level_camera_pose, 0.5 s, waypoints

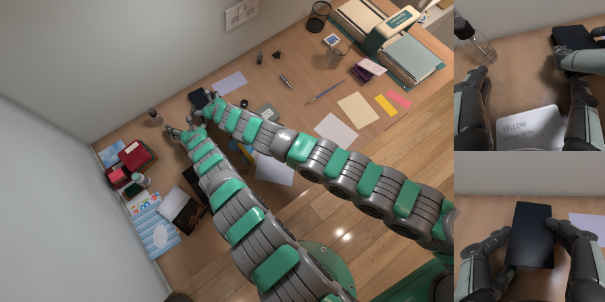R -107 822 472, -50 61 61, 77 -2 64, 60, tips 0 -38 146, 12 34 146, -12 45 147. L -164 828 378, -38 61 70, 91 14 38, 126, tips 0 76 145, 12 -74 147, -12 -74 147. Camera 851, -1 95 31, 100 1 0
R473706368450561561577498564060t500500500i500500500m500500500 L459707344462561570591514538126t500500500i500500500m500500500

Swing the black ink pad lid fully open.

R474703369436557552574525563047t500506499i500499500m500486499 L459707345461561569591515538126t500496501
